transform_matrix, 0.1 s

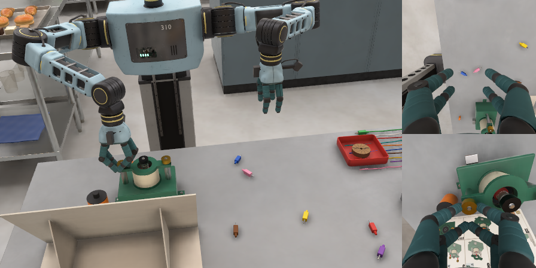R 537 -126 149, 17 -2 -98, 15 99 0, 20, tips 18 -17 130, 19 19 131, -19 4 126, -19 -6 127. L 414 326 236, 0 0 -100, 100 0 0, 54, tips 19 35 131, 19 -35 131, -19 -35 131, -19 34 131. Base. Camera 1477 76 885, -82 3 -57, 8 99 -6
right matrix: -0.974 0.146 0.172 0.537 0.144 0.989 -0.024 -0.126 -0.174 0.001 -0.985 0.149; gripper: 0.020; thumb: 0.018 -0.017 0.130; index: 0.019 0.019 0.131; middle: -0.019 0.004 0.126; ring: -0.019 -0.006 0.127
left matrix: 0.000 1.000 -0.001 0.414 1.000 0.000 -0.002 0.326 -0.002 -0.001 -1.000 0.236; gripper: 0.054; thumb: 0.019 0.035 0.131; index: 0.019 -0.035 0.131; middle: -0.019 -0.035 0.131; ring: -0.019 0.034 0.131
base: 0.000 0.000 0.000

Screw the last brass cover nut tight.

right matrix: -0.982 -0.080 0.172 0.537 -0.079 0.997 0.015 -0.123 -0.172 0.001 -0.985 0.155; gripper: 0.007; thumb: 0.018 -0.018 0.130; index: 0.019 0.020 0.131; middle: -0.019 0.005 0.126; ring: -0.019 -0.007 0.127
left matrix: 0.000 1.000 -0.002 0.414 1.000 0.000 -0.003 0.326 -0.003 -0.002 -1.000 0.236; ring: -0.019 0.035 0.131
